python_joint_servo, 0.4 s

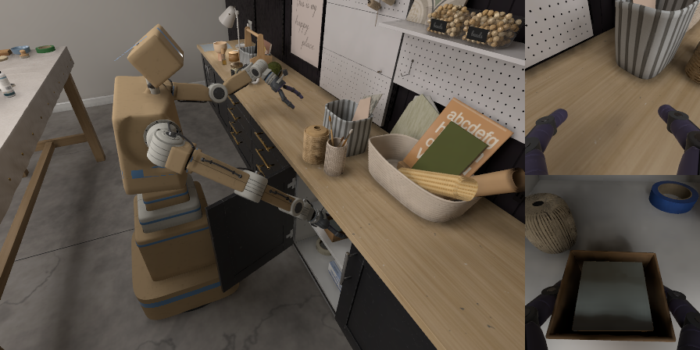R joints 70 25 -120 36 0 -11 -151, 661 -383 464, 75 -4 -66, -6 -100 0, 96, tips 0 -57 146, 0 55 146. L joints 80 -4 19 48 -70 -66 112, 688 104 843, 58 -58 -57, -71 -71 0, 107, tips 0 62 146, 0 -62 147. Torso joints 243. Camera 76 -1112 1428, 26 75 -60, 94 -35 -3
right.servo_j([1.219, 0.434, -2.090, 0.629, 0.001, -0.188, -2.632])
right.gripper.move(0.096)
right.move_thumb(0.000, -0.057, 0.146)
right.move_index(0.000, 0.055, 0.146)
left.servo_j([1.394, -0.070, 0.323, 0.841, -1.214, -1.145, 1.952])
left.gripper.move(0.107)
left.move_thumb(0.000, 0.062, 0.146)
left.move_index(0.000, -0.062, 0.147)
torso.move(0.243)

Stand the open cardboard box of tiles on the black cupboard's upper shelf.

right.servo_j([1.215, 0.430, -2.090, 0.621, 0.002, -0.182, -2.632])
right.gripper.move(0.125)
right.move_thumb(0.000, -0.070, 0.146)
right.move_index(0.000, 0.072, 0.147)
left.servo_j([1.394, -0.071, 0.325, 0.843, -1.218, -1.147, 1.955])
left.move_thumb(0.000, 0.063, 0.146)
